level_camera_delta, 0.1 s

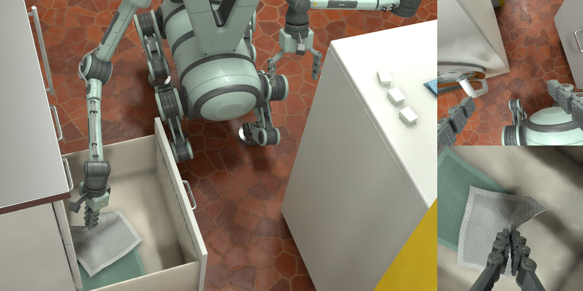R -263 1731 925, -14 98 -16, -65 3 76, 3. L 313 1371 1208, 9 94 -33, -96 0 -26, 116. Camera 1964, 6 81 58, 100 -7 0

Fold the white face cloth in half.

R518501479501500501497 L500500500
